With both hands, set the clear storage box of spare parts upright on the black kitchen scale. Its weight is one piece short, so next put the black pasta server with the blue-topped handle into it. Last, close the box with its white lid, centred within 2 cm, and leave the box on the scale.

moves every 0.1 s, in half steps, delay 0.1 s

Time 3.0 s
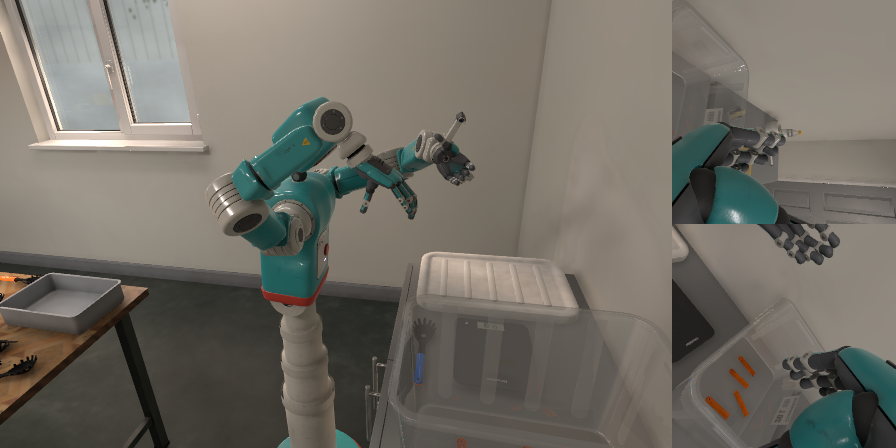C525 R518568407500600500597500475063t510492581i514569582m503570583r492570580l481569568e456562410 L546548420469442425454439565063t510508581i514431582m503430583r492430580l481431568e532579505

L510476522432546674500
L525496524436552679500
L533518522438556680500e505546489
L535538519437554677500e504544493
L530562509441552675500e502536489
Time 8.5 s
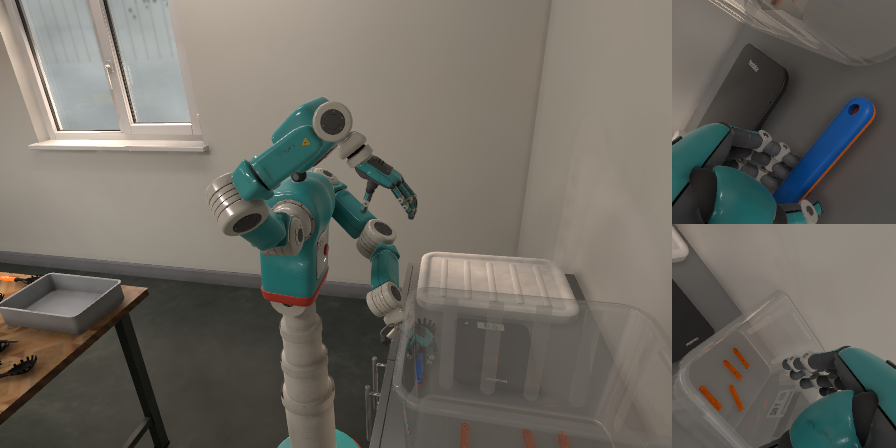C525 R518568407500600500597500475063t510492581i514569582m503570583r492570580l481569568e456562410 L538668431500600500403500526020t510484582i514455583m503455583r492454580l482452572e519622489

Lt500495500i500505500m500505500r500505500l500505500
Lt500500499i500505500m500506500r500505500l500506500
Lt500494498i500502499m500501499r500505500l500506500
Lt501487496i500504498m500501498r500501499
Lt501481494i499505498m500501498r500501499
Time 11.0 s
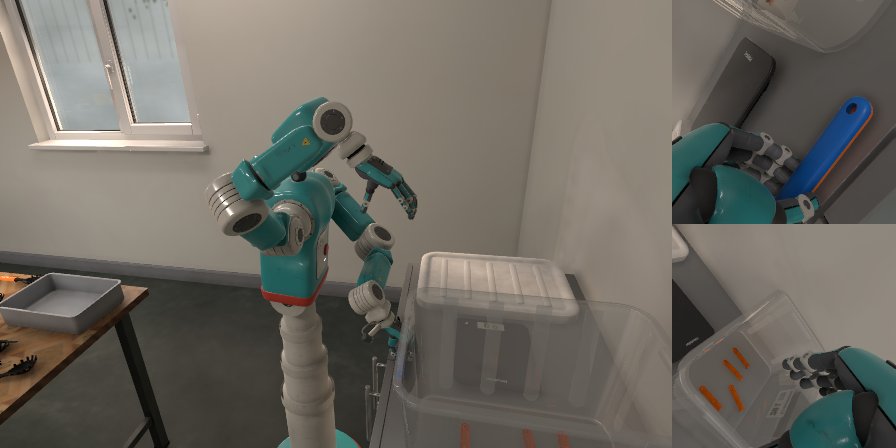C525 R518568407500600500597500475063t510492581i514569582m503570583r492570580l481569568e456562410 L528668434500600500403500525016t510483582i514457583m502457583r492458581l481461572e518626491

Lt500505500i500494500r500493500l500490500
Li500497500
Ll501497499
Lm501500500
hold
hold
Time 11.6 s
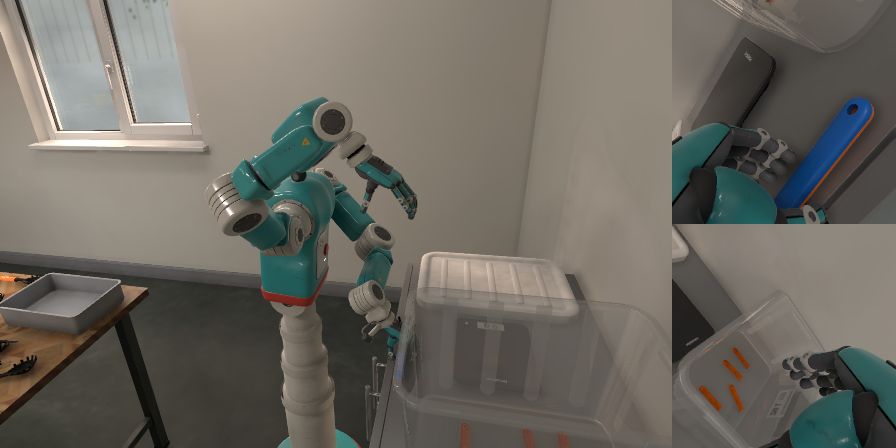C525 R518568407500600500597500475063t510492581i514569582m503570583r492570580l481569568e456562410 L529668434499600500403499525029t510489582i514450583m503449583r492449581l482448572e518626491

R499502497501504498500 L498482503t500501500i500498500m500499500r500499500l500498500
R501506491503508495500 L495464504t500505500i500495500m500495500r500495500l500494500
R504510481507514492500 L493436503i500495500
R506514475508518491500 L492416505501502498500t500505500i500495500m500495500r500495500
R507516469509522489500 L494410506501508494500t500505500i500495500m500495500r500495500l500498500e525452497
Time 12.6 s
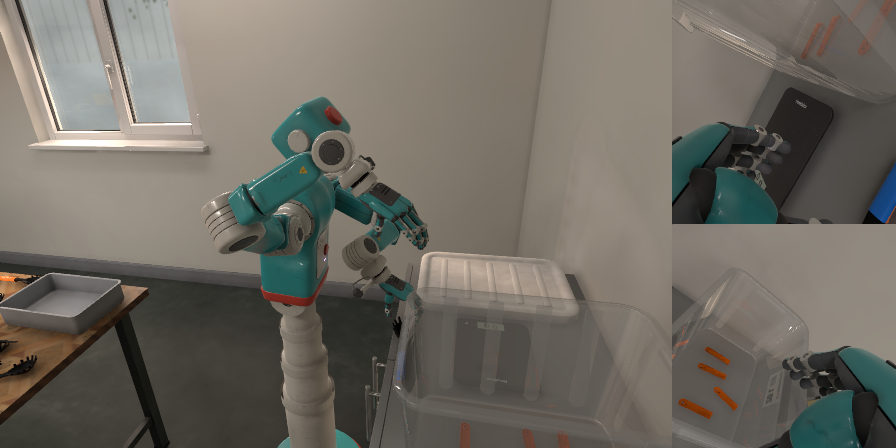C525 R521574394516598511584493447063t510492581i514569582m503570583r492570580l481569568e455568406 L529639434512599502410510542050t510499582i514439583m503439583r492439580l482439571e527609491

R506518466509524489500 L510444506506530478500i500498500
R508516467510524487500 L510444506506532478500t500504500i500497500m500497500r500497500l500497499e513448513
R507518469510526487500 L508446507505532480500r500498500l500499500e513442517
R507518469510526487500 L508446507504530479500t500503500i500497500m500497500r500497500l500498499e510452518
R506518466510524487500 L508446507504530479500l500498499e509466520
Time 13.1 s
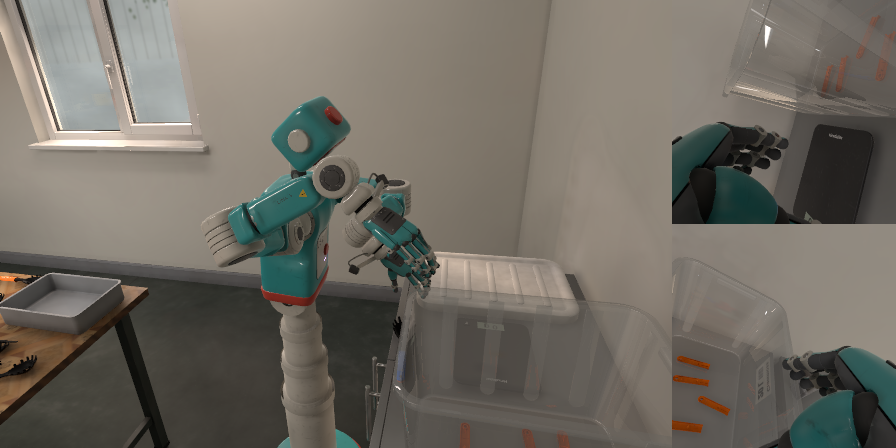C525 R524579385529595515569490429063t510492581i514569582m503570583r492570580l481569568e455573403 L532624435531595500429523566060t510504582i514434583m503435583r492434580l482435569e531596495

R506520466511524490500 L509446508506532478500t500502499i500497499m500496499r500497500l500497498
R507520469511524490500 L510446506506532478500
R507518469510524487500 L510448503506530478500t500502499r500498500e503454525
R507518469510524487500 L511458497504530479500m500499500e501460522
R505518468509526489500 L513468489504530479500i500497499e501478514
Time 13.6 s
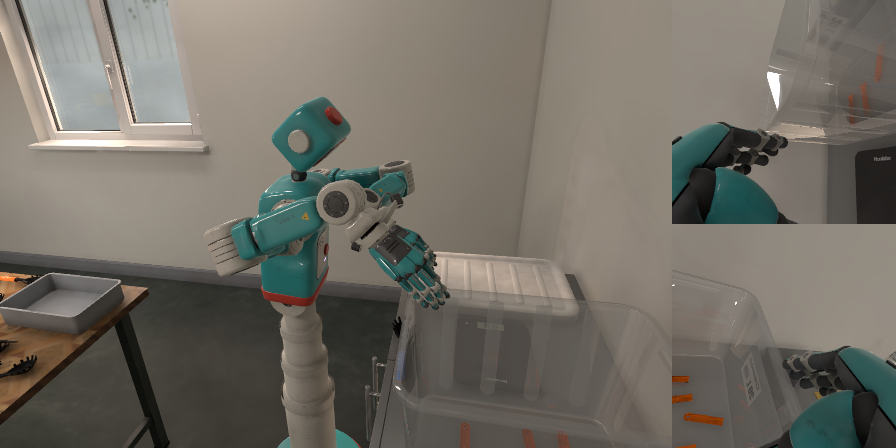C525 R527584375542589516551491414063t510492581i514569582m503570583r492570580l481569568e456577401 L535610436549587493456532584063t510507581i514433583m503431582r492430580l482434569e533586502

R506520466509526489500 L516478482505530480500e500492507
R508520467510524487500 L517484475506532478500
R507518469510524487500 L518486471506532478500
R507518469512524488500 L518488471504530479500
R507518469512524488500 L517488473504530479500
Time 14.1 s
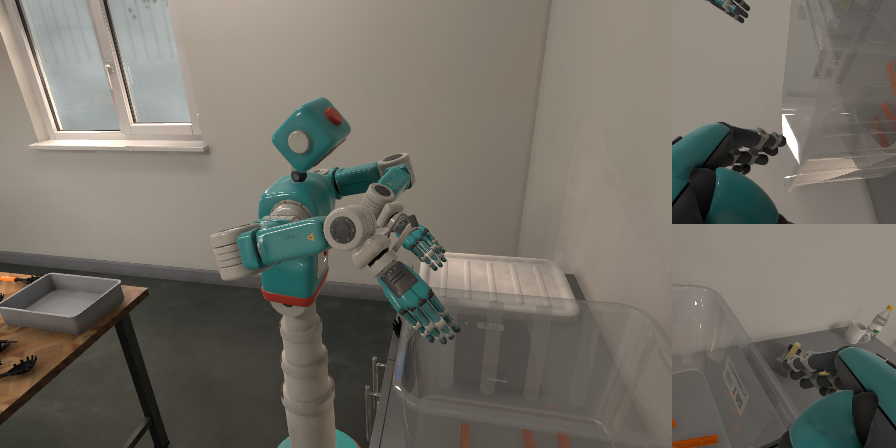C525 R530590365555583513529496404063t510492581i514569582m503570583r492570580l481569568e458579400 L540605428561577481488533594063t510507581i514432582m503430583r492430580l482433568e533583504

R506518471509524489500 L517488473505532480500
R506518471509526489500 L517488473506532478500
R507518469510526487500 L517490473505530477500
R507518469510524487500 L517488473504530479500
R506518471509524489500 L517488473505532480500e493502481
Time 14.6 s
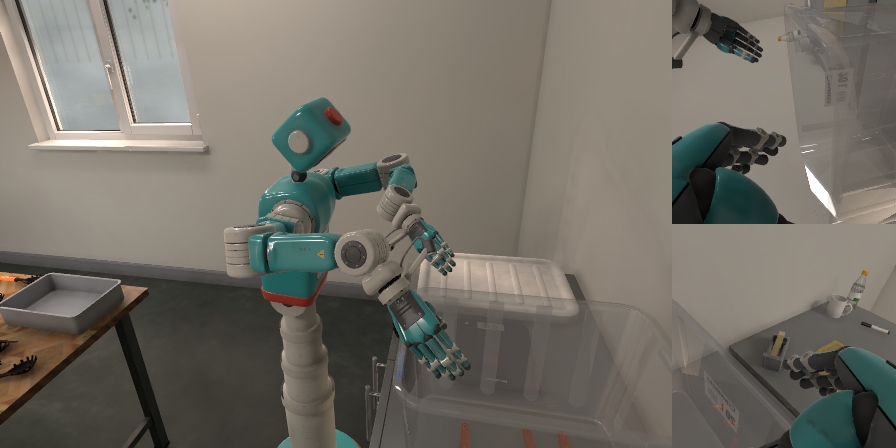C525 R533595356566575507507503400063t510492581i514569582m503570583r492570580l481569568e462578400 L546602420568565466521528594063t510507581i514431582m503430583r492430580l482433568e532583502

R505518473511524490500 L516490474505530480500e492504479
R506516475511522490500 L516490477504528481500e489502475
R504512481507516492500 L512492484504522486500e490504478
R502508489503510495500 L506494490502514489500e493512484
R498502499502506497500 Le497510486
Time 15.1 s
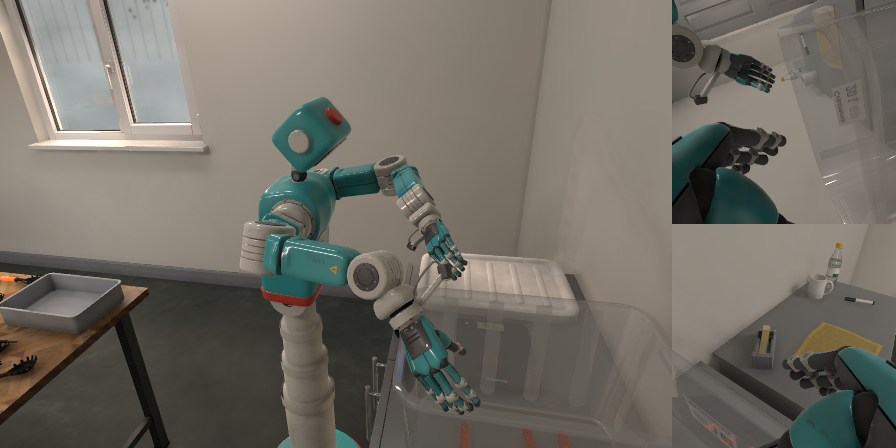C525 R535599348572569500489511401063t510492581i514569582m503570583r492570580l481569568e468578400 L550600412567556452546519587063t510507581i514431582m503430583r492430580l482433568e530583498

hold
R494498506 L494498506
hold
hold
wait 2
R495498509 L494502506
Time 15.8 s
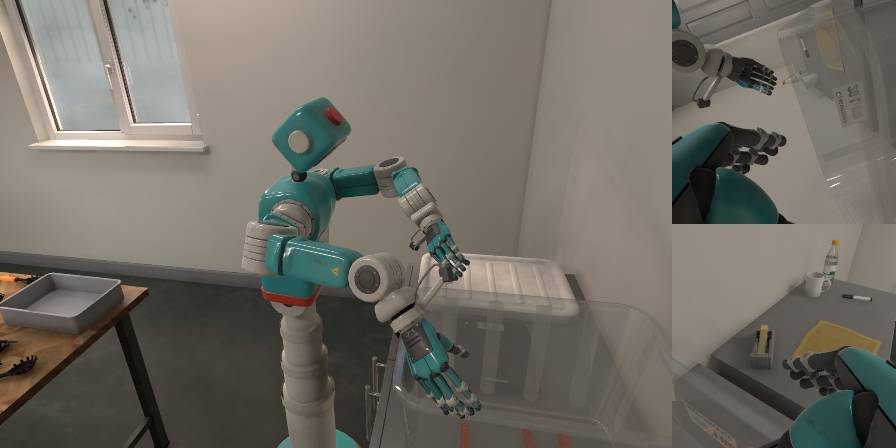C525 R535599348573568499487512402063t510492581i514569582m503570583r492570580l481569568e469578400 L550599412567555451548518586063t510507581i514431582m503430583r492430580l482433568e530584497

R491496511
hold
R496498507
hold
hold
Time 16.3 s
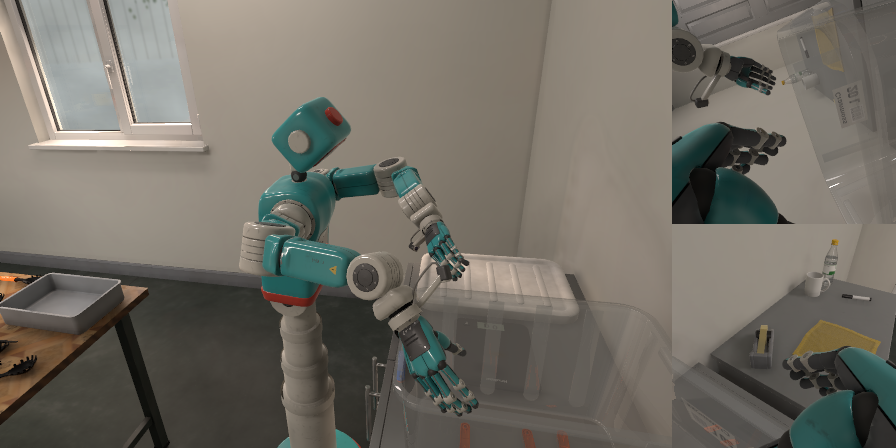C525 R535599348573568499487512402063t510492581i514569582m503570583r492570580l481569568e468578400 L550599412567555451548518586063t510507581i514431582m503430583r492430580l482433568e530584497

R500504504t500501500r500499500 L498506503m500501500
R502512504i500499500r500498500l500498501 L502514504t500498501i500501500m500502500r500502500l500501500
R508522502t500512503i500493502m500496501 L508524502
R513530501t500503501i500497501m500496500r500497500l500497501 L513530501t500497501i500502500m500504500r500504500l500501501e502536489
R517536499t500509501i500495501m500498500 L517536499t500492502i500499500m500501501e499540486
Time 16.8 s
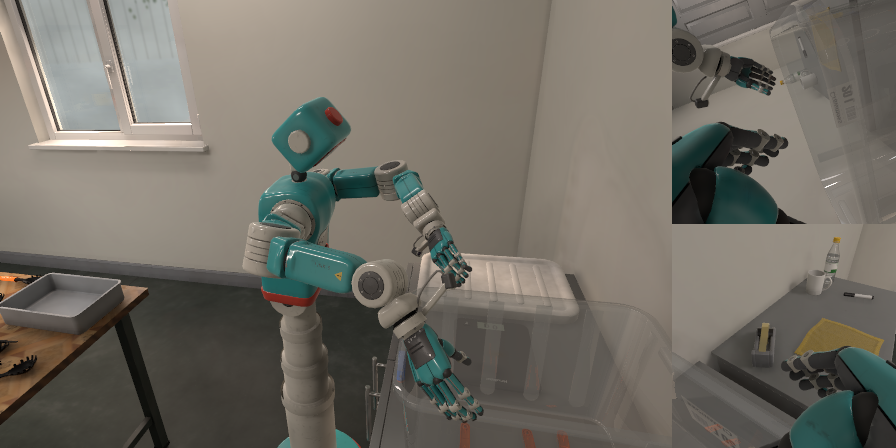C525 R537603348573568499487512402060t510497583i514566583m503568583r492568580l481567569e470578400 L552603411567555451548518586063t510506582i514435583m503432583r492432580l482435569e530586497

R517538499t501517500i500492501m500497500r500496500l500498501 L517540499t501482502i500504501m500504501r500503500l499501500e496532484
R516536500t500501500i500499500m500499500 L515538498t500497501i500501500m500501500r500502500
R514534499t500510500i500495500m500494500 L514534499t500489501i500505501m500505500r500502500l500501501
R511524502t500490499i500503499m500498500r500499500l500499501 L508526502t500507498i500498499m500502499
R507516504t500506499i500497500m500498500 L502518504t500497500i500499500
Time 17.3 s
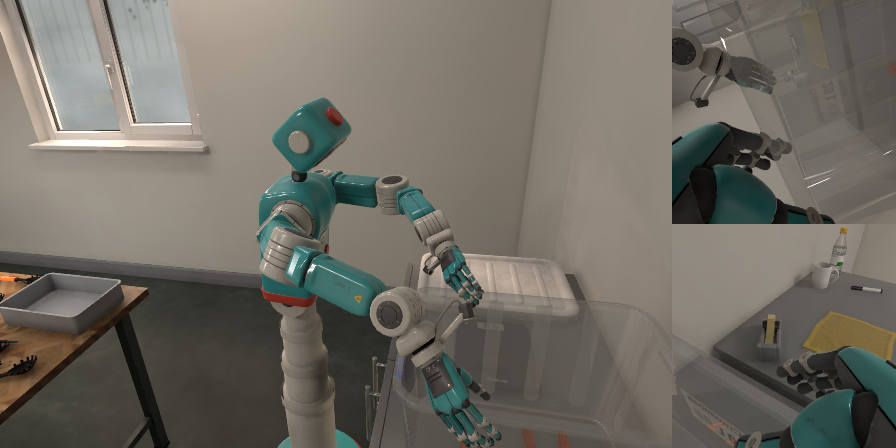C525 R542613346573568499487512402044t510508584i514560584m503563583r492564580l481564570e477582400 L558613409567555451548518586046t510494584i514440585m503436583r492436580l481436570e530594494

Rt500491499i500504499 L499508506t501481497i500508500m500506500
R496500507t500507500i500496500m500497500 Lt500501500i500498499m500501500
Rt500492499i500503499m500501500 Lt501488498i500504500m500505500
Rt500499499i500498500m500496500r500495500l500496502 Lt499502500i500494498m500504500r500504500l500503501
Ri500498500m500495500 Lt500502499i500498498m500505500
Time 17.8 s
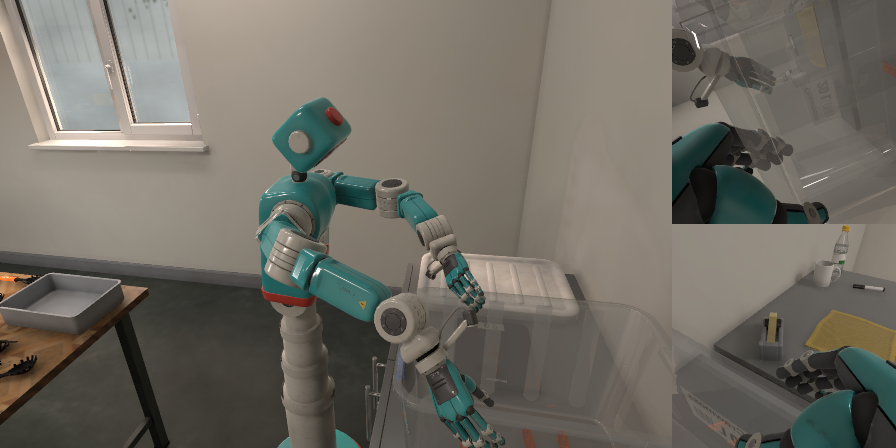C525 R543614345573568499487512402046t510505583i514560583m503562583r492564580l481564570e479583400 L558615409567555451548518586035t510487583i514442584m503441583r492436580l482436570e529595493

Rt500501500m500496500r500495500l500496502 Lt500501499m500505500r500505500
Rt500503500i500497500m500495500r500495500l501495501 Lt500493499i500502499m500505500r500505500l500509501
Rt500504500i500498500m500495500r500495500l501495500 Lt500496499i500506500m500505500r500505500
Rt500502500i500498500m500495500r500495500l500496500 Lt500496500i500507501m500505500r500505500
Rt500503500i500497500m500495500r500495500l500496500 Lt500497500i500506500m500505500r500505500l500506500
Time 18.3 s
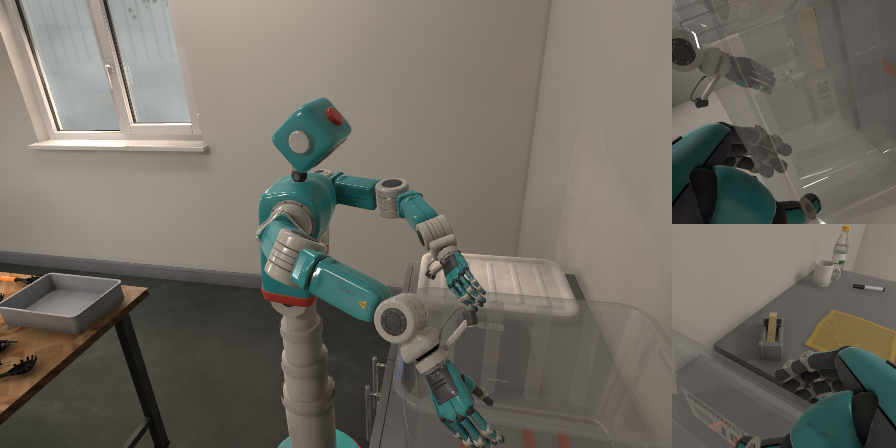C525 R543614345573568499487512402039t510506582i514557583m503554583r492555580l482555572e479583400 L559615409567555451548518586027t510483582i514443582m503449583r492444580l482446572e529595493

Rt500503500m500494500r500495500l500495500 Li500505500m500505500r500505500l500506500
Rm500494500r500495500 Lt500497500i500505500m500505500r500505500l500506500
Rt500504500i500497500m500494500r500495500l500496500 Lt500497500i500505500m500505500r500505500l500505500
Rt500504500i500496500m500494500r500495500l500496500 Lt500496500i500505500m500505500r500505500l500505500
Rt500505500i500496500m500494500r500495500l500495500 Lt500496500i500505500m500505500r500505500l500505500
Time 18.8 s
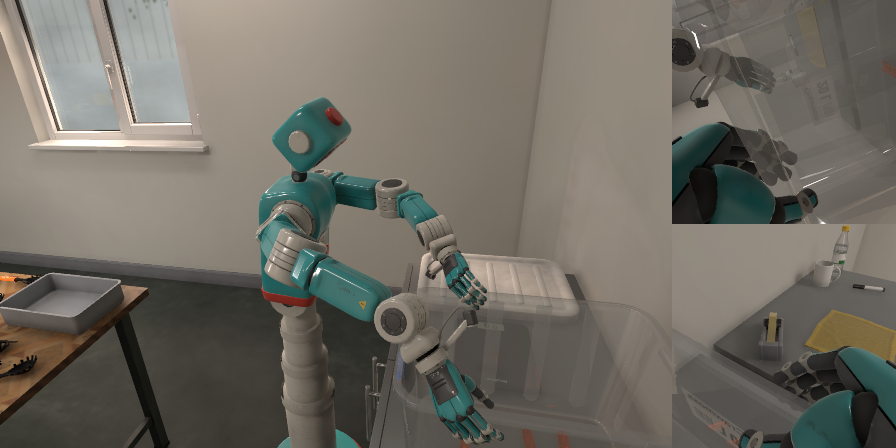C525 R543614345573568499487512402029t510510582i514553583m503546583r492548580l482550572e479583400 L559615409567555451548518586015t510479582i514452583m503456583r492451580l482454572e529595493

Rt500505500i500494500m500494500r500495500l500495500 Li500505500m500505500r500505500l500505500
Rt500506500i500493500m500494500r500495500l500495500 Lt500501500i500505500m500505500r500505500l500505500
R496498507t500506500i500493500m500494500r500495500l500495500 Li500505500m500505500r500505500l500505500
Rt500506499i500493499m500494499r500495500l500495500 Li500505500m500505500r500506500l500505500
Rt500506499i500493499m500494499r500495500l500495500 Li500505500m500501500r500506500l500505500
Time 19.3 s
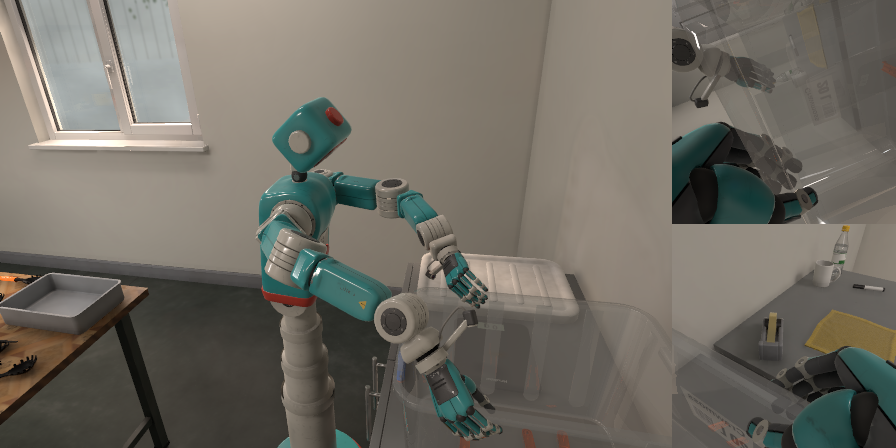C525 R543614345573568499487512402013t510518583i514544583m503537583r492540580l482542572e479583400 L558615409567555451548518586008t510479583i514459583m503463583r492459580l481462572e529595493

Rt500506500i500498500r500495500l500495500 Li500506500r500506500
Rr500495500l500495500 Li500506500r500506500
Rt500507498i500494498m500499499r500495500l500495500 Lt500496499m500502499r500506500l501502500
Rt503521489i499485494m500495497 Lt501480492i499509495m500506497r501504498l501503500
Rt504528483i499483492m501494495 Lt504467481i499516490m500510495r501506497
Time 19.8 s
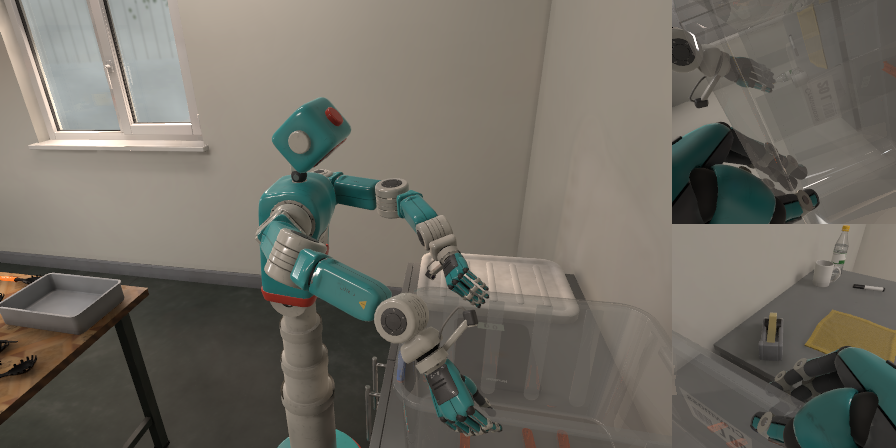C525 R543614345573568499487512402005t510521583i514542583m503532582r492533581l482535572e479583400 L558615409567555451548518586006t511480583i514464584m503464583r491466581l482466572e529595493

Rt505530481i499482492m501494496 L493498508t506463472i499520486m501511493r502507496
Rt505531479i501481491m502493496 Lt504469477m501512493
Rt506532476i501479489m502491494r501494497 Lt503471479m503513492r502509495
Lt502472480i499521487
Rm502490494r501495497
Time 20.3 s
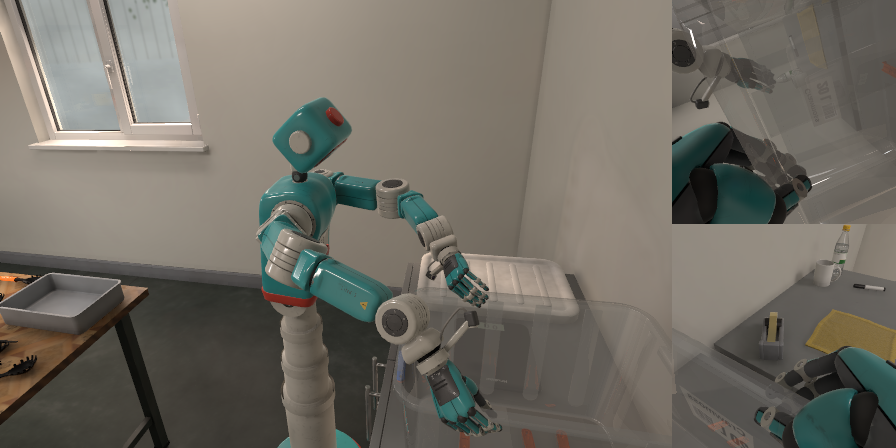C525 R543615345573569499487512402001t511524581i513540583m502532581r492531580l482533572e479583400 L559615409567555451548518586000t513472580i514465582m503465582r493465581l482469572e529595493

Rt504531476r501497498
R493490508 L495492509
R493482508 L495484509
R494466510r501495498 L494470513t501472481r500508495
R495450516 L494456517
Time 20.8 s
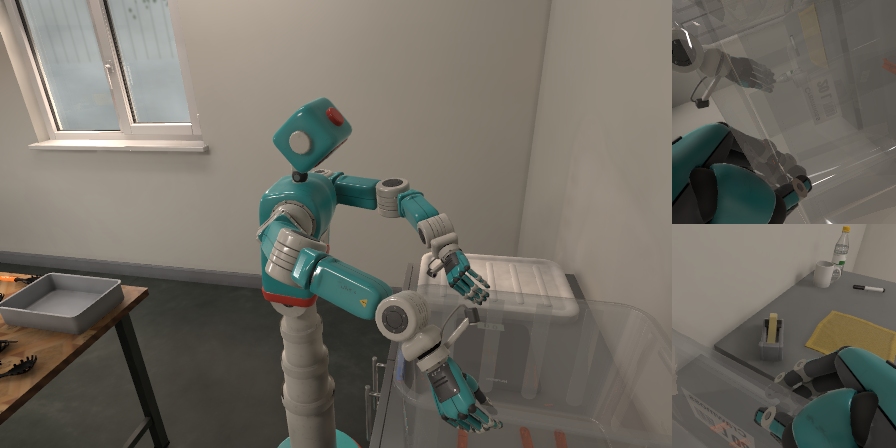C525 R543613345573569499487512402002t511524581i513540583m503531581r492531580l482533572e479583400 L559613409567555450548518586000t513472580i514465582m503465582r493465581l482469572e529595493

R499446529 L497448531
R503450549m501492495r501498499 L502452550
R510460569 L510462569
R513470583 L513472583t500473481m501514491e527482568
R516482589r500496498 L515482591e523488577
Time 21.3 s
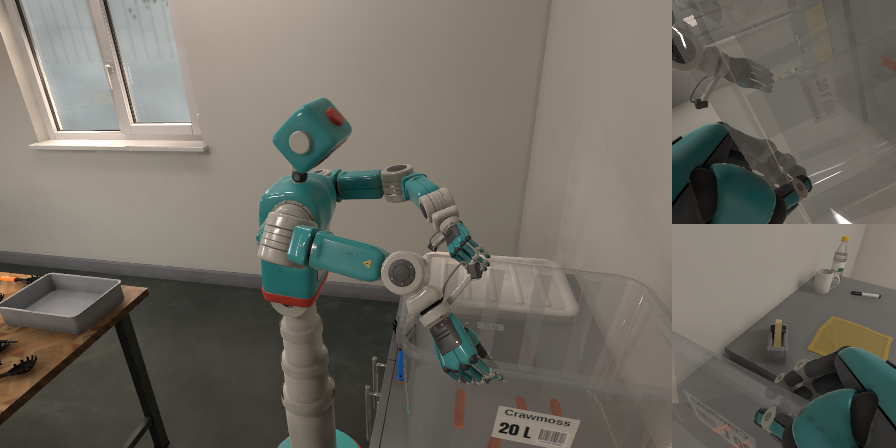C525 R546602356572569499487512402002t510524581i513540583m502531581r492531580l482533572e476575402 L561603419567555451548518586000t513472580i514465582m503465582r492465580l482469572e534589502

R517490592 L517492592e518498579
R517496592 L517496592e513506576
R518496590r501499499 L517498592e507506574
R516498589r501501500 L516498589t499473482i499520487
R516500585r501500500e524490514 L515500586
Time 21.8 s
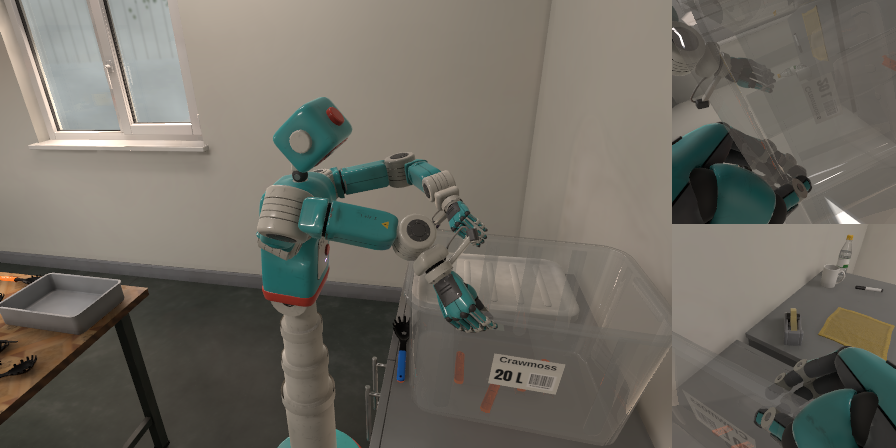C525 R552601379572569499487512402002t510523581i513540583m502531581r491531580l482533572e476567407 L567601442567555451548518586000t513472580i514465582m503465582r492465580l482469572e538588524

R514504577r501496498e527504505 L513506578
R511510567e528512500 L512510568
R508510552e526514499 L510510553
R504506535e522512499 L505508538
R501502522e516508500 L500504523
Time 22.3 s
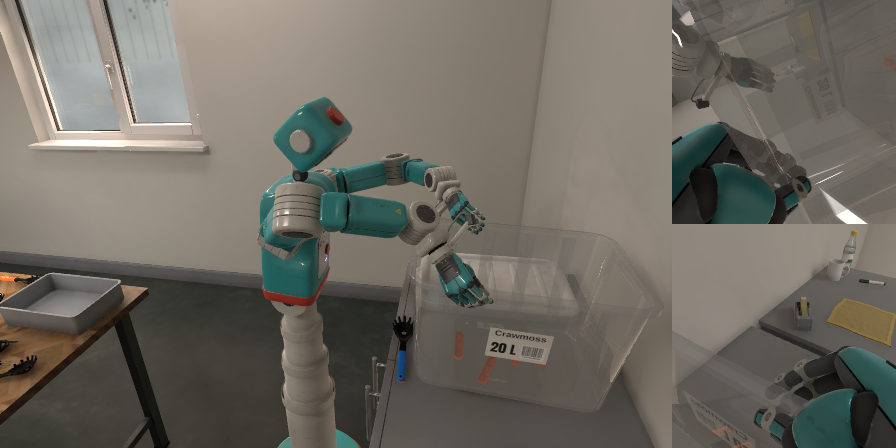C525 R556603395572569499487512402002t510523581i513540583m502531581r492530580l482533572e480566409 L572604459567555451548518586000t512472580i514465582m503465582r492465580l482469572e537592539

hold
Lt498473482m501515490
hold
hold
R495500504 L497502505499500497500
R497506505499502495500 L498506508
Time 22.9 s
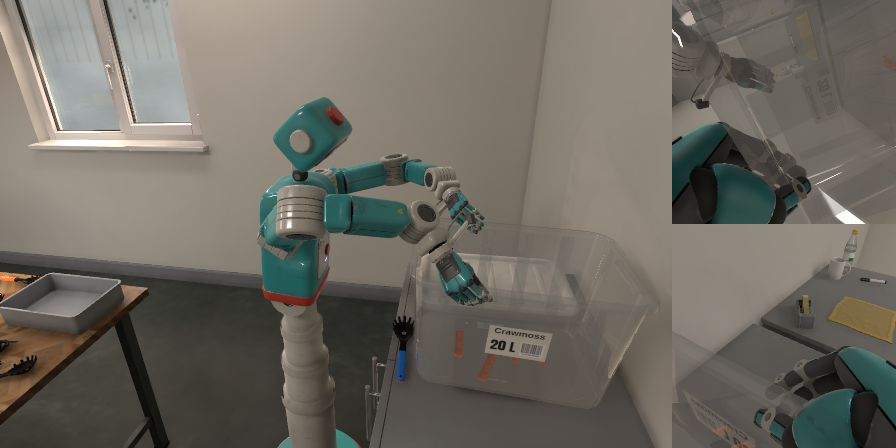C525 R557604397572569500488512402002t510523581i513540582m502531581r492530580l482533572e481567408 L572604461567555451548518586000t512472580i514465582m503465582r492465580l482469572e536593541

R499512502498502492500e510518492 L500512504499500495500
R499514497498500492500e509524489 L501516498498500492500
R499516495498502492500e510520492 L502518497500500493500
R498516496 L501516498499500495500m501515489
R498510499 L498510499
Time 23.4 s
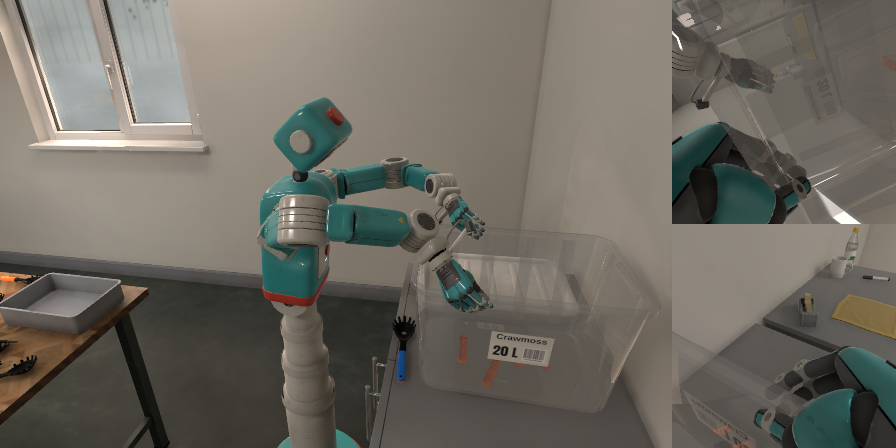C525 R557608397575567499487512402002t510523581i513540582m502530581r492530580l482533572e482571407 L573608461569552450549517585000t512472580i513465582m503465582r492465580l482469572e536596542

R497504501498500496500t503528484i500485493m501494497r500498499 L497506501499500497500t499479488i499516491m501512492r500506497
R496500500t500510496i500494498m500498499r500499500 L496502502t499492497i500505498m500504498r500502499
R496498500t500499500i501501500m500501500r500501500l500501500 Lt500501500i500499500m500499500r500499500l500499500
Rt500497500i502503500m499503500r500503500l500504500 Lt500503500i500497500m500497500r501497500l500496500
Rt501496500i501505500m499506500r500506500l500506500 Lt499504500i500495500m500495500r500496500
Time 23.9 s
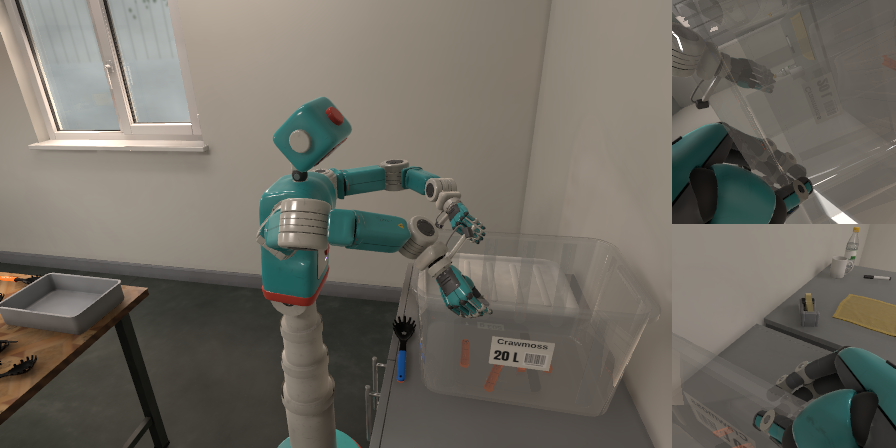C525 R557610397576565498488511401004t510521581i512540583m502531581r492530580l482533572e483572406 L573610461569551449550517585000t513474581i514464582m503464583r492464580l482469572e536597541

Rt501485500i500517500m499521501r498522501l501517500 Lt498519501i500482500m500481500r501481500l500478500
Rt501480499i500519500m499524501r500521501l499520501 Lt497527501i500475499m500479500r500482500l499478501
Rt500486500i501512500m500519501l500518500 Lt497521501i500478499m500484500r500486500
Rt499495500m502510501r501510499l501509499 Lt499508500i500492500r499492499l501491499
Rr501506499l501505499 Li500501500l501496499
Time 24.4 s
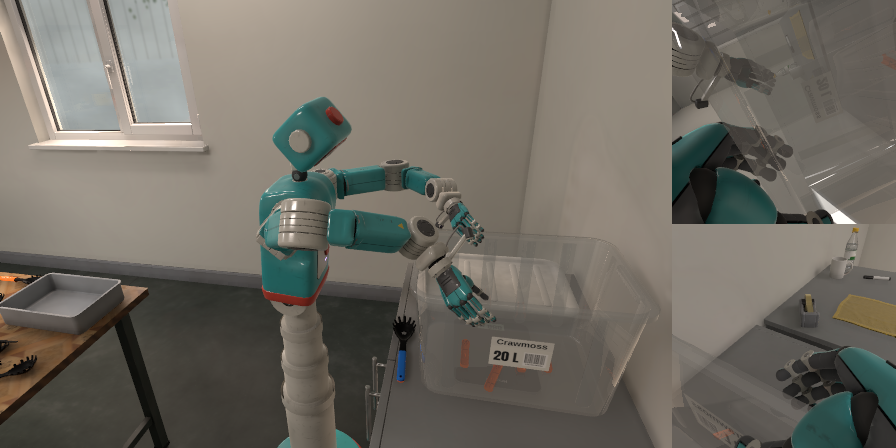C525 R558610396576565498487511401043t511503581i513559583m501554582r491552581l481555573e483572406 L574610461570551450550517585045t511497582i514440582m503444583r492446581l481446573e537597541

Ri500499500m501502500 Lt500497500i500504501l500496499
Rr500502500 Li500503500r500499500
hold
hold
hold
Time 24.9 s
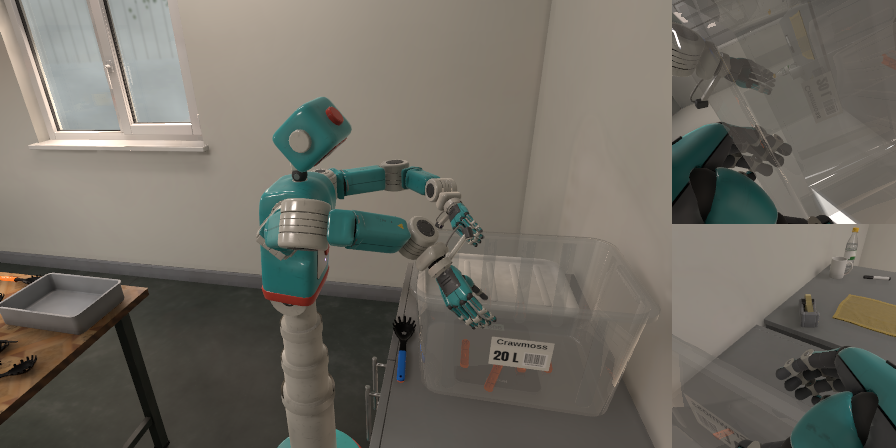C525 R558610396576565498487511401044t510504582i514558583m502558582r492558580l482560572e483572406 L574610461570551449550517585044t510496582i514442583m503442583r492442580l481440572e537597541

hold
R498498499 L496498500
hold
L496498500
hold
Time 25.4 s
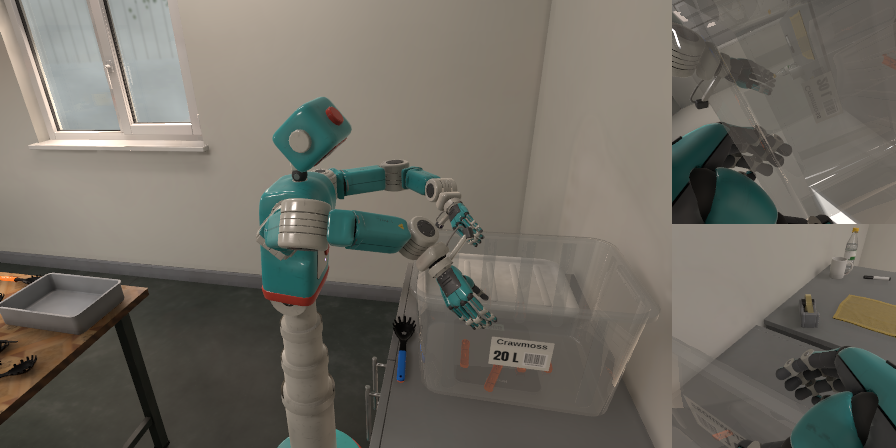C525 R558610396576565498487511401044t510504582i514558583m502558582r492558580l482560572e483572406 L574610460570551449550517585044t510496582i514442583m503442583r492442580l481440572e537597541

hold
R491486504t500498500i500502500m500502500r500502500l500502499 L491486504t500502500i500498500m500498500r500498500l500499499
R485472505t500494500i500506500m500506500r500506500l500505498 L485470505t500506500i500495500m500494500r500495500l500496498
R477452507 L475450506500498500500t500506500i500494500m500494500r500494500l500495498
R471440506500498500500t500495500m500505500r500505500 L470438510499496502500
